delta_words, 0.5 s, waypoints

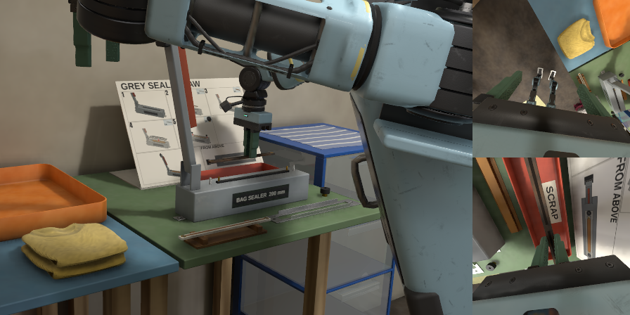R 55 361 1595, -2 100 0, -62 -1 79, 13. L -202 62 884, 0 100 0, 13 0 99, 110. Base. Camera 441, 1 23 97, 100 -4 0

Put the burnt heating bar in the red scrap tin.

R down 13 tipnear 1 cw 1 close 4 L right 0 tipaway 0 B500500500
